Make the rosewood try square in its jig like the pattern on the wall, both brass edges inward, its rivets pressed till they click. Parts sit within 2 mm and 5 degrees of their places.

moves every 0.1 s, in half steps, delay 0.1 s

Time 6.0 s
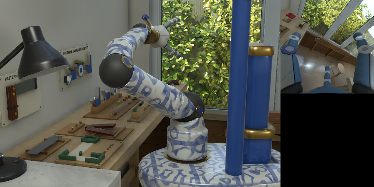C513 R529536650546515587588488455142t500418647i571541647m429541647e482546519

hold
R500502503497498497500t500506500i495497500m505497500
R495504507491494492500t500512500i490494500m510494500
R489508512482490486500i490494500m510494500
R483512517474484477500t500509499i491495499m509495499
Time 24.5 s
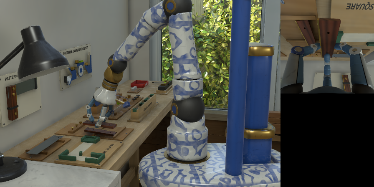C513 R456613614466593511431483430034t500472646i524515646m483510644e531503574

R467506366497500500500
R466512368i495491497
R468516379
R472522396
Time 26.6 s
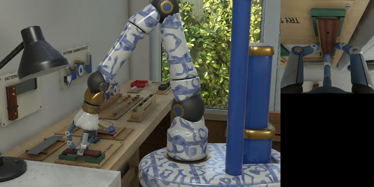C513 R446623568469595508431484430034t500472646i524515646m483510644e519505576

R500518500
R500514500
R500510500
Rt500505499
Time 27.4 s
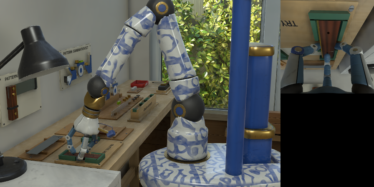C513 R446627568469595509431484430034t500473645i525515646m483510644e516506577

Rt500500499i500500501
Rt500499500i501500500m499501500
Rt500498500i502501500m498501500
Rt500497501i503501500m497502500
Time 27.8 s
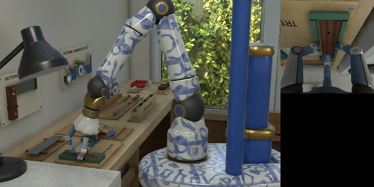C513 R446627568469595509431484429035t500472645i524516646m483510644e516506577

Rt500496501i504501500m497502500
Rt500491502i508502501m490505502
Rt500488502i509502501m490506502
Rt500487503i510502502m491505502
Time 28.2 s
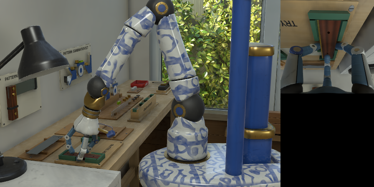C513 R446627568469595509431484430041t500472644i526517645m477513645e516506577

Rt500486503i510503502m494503501
Rt500485503i510503502
Rt500484503i511503502m498501501
R503502503t500484503i511503502
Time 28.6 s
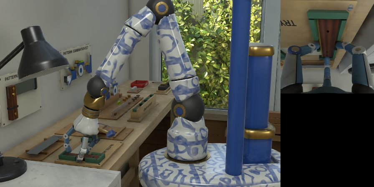C513 R445627568469595508431484430052t500468645i530518645m470517646e516506577

R503494503t500484503
R503486503t500492502i504500502
R501480501t500504500i495497500m504498499
R500480500t500514498i487494498m508496498
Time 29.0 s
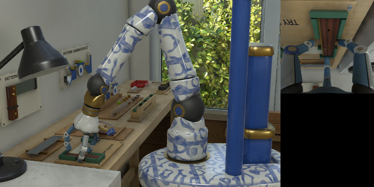C513 R446625568469595509431484430066t500455648i538520647m469518647e518505577

Rt500513498i487494497m509495498
Rt500502500i499500500m497502501
hold
hold
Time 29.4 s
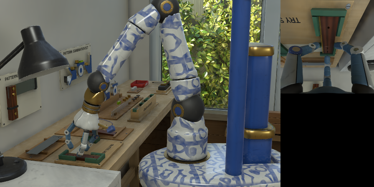C513 R446623568469595508431484430047t500467646i527515646m474515646e520505576

R496486504497502500500t500499500i502502500
R490474509494508500500t500494500i505504500m494503500
R472466525487522498500t500492500i507505500m492504500
R451468541480538499500
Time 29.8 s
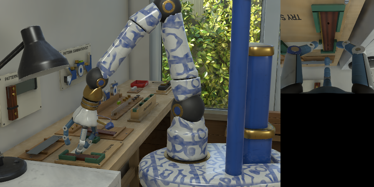C513 R444619570470595507428482433059t500462647i532519647m467519647e521504576

R431476555477554501500t500496500
R422484563480562504500i502501500
R417492566483566502500
R415500567483566496500e432538550
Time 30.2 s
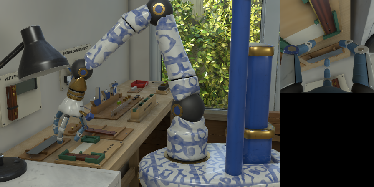C513 R430615581471596504409474469071t500457647i537522647m462521647e515507584

R415506567484564488500e419552553
R421512565484560479500
R432518552488550471500
R447522539491536468500
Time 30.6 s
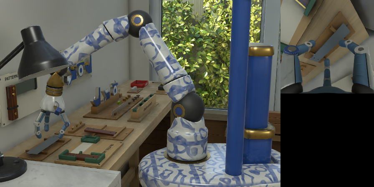C513 R413616594485599502402485515071t500456647i538522647m462522647e499518594

R464522526494522476500
R479518516497510487500
R491510508500504494500
R496504504
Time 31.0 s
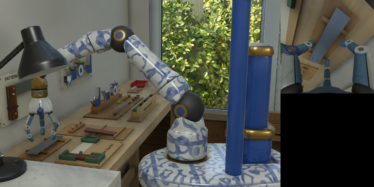C513 R407620599501600499404501529071t500456647i538522647m462522647e484531598

R499502501500500500500
hold
hold
hold
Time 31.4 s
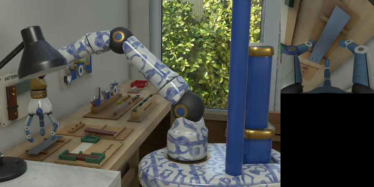C513 R407621599502600499404502529071t500456647i538522647m462522647e483532598

hold
R501506501
R501514501
R501522504
R500526503
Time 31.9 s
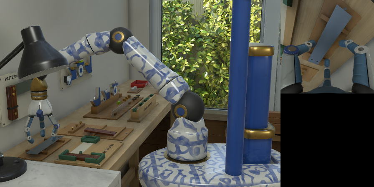C513 R407623599501600499404502529071t500456647i538522647m462522647e482532598

R501526501
R501522499
R500514500
R500508500
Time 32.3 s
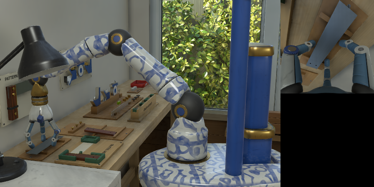C513 R407628600502600499404502529071t500456647i538522647m462522647e481534599

R500504500
hold
hold
Rt500506500i495497500m505497500
Rt500511500i490494500m510495500
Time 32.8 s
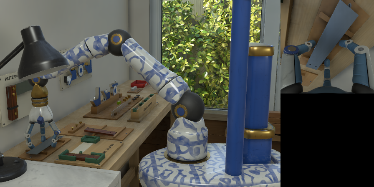C513 R407628600501600500404501529071t500456647i538522647m462522647e481534599

Rt500512500i490494500m511494500
Rt500501500i499499500m501500500
Rt500502499i498498499m502498499
Rt500503498i498497498m502497498
Rt500508498i495495498m505495498
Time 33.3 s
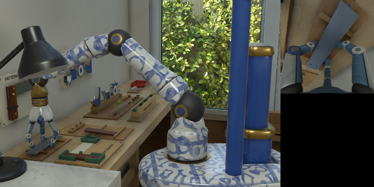C513 R407628600501600500404501529060t500462647i532519647m467520647e481534599

Rm505495499
hold
Rt500506499m503496500
Ri497495500
R500496500
R500488500
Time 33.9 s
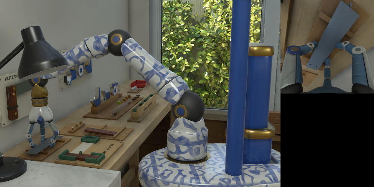C513 R407628600501600500404501529057t500463647i530518646m469519646e481534599

R501474499500494500500
R506460498500486500500
R513454497500470500500i499495499m502495499
R520458496500452500500
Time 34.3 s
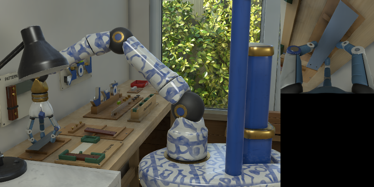C513 R408623599501600500403501523056t500462647i530518647m469519646e482532599

R526466493500438500500e528480513
R527474492500432500500
R529480493499428499500
R529482490500428497500
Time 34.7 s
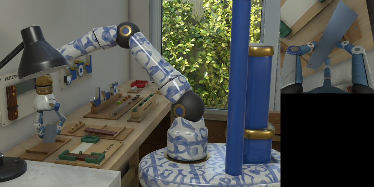C513 R413616598501600500402501478057t500462647i530518647m469518646e488528600

R530486492501428499500
R530490492500428500500
R530492492499426499500e527490519
R529494490499426499500e526494520
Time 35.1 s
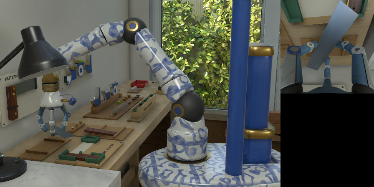C513 R419614596501600501427502432057t500462647i530518647m469518646e494524602

R529494490500428500500e527492516
R532496491500428500500
R530496492499428499500
R530500492499428499500m501496499
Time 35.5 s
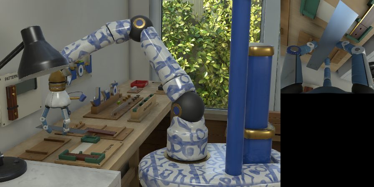C513 R425613595500600502471502404057t500462647i530518647m469518646e500522606

R530502492499426499500
R532502491500426500500
R532504491500428500500e526502523
R532504491500428500500e524506527
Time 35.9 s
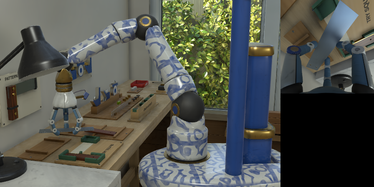C513 R432613593500600502523502403057t500462647i530518647m469518646e505521609

R532508491499428499500
R532510491499428499500
R532514491500428500500
R532516491500428500500
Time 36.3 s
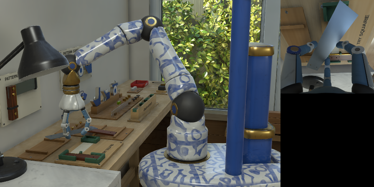C513 R438615591500600501569501427057t500462647i530518647m469518646e510523614

R530520492500436500500
R527526492500446500500
R522526494500460500500
R514524495499476499500
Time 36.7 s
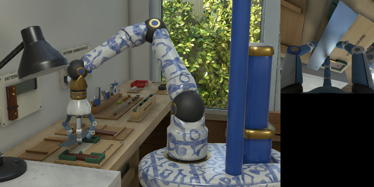C513 R444620590499600501593501464057t500462647i530518647m469518646e513525619

R509518498499490499500
R504510499500496500500
hold
hold
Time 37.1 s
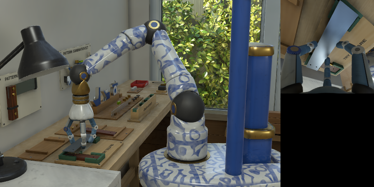C513 R446624589500600501596501472057t500462647i530518647m469518646e513527621

hold
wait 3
R501504499503502503500
R502510496505502503500
R500516497505502503500
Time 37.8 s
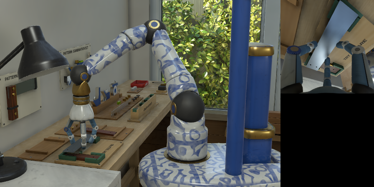C513 R446624589498600502596502470057t500462647i530518647m469518646e513526620

R501516499
R500514500
R500508500e497508508
R500504500
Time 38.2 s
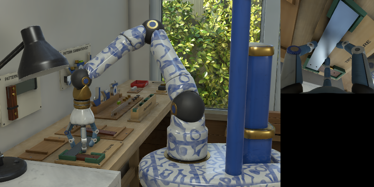C513 R446627589498600503595503470057t500462647i530518647m469518646e511526619

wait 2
Rt500504499i499498499m500498500
Rt500501500i499500500m500500501
Rt500499500i501501500m499501500
Rt500498500i502501500m498501500
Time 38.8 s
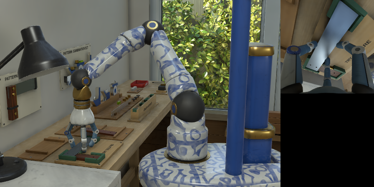C513 R446628589498600503595503470057t500462647i530518646m469518645e511527620

Rt500498500i503501500m497502500
Rt500497500i504501501m496502501
Rt500495500i510505501m491504502
Ri511505501m489505502
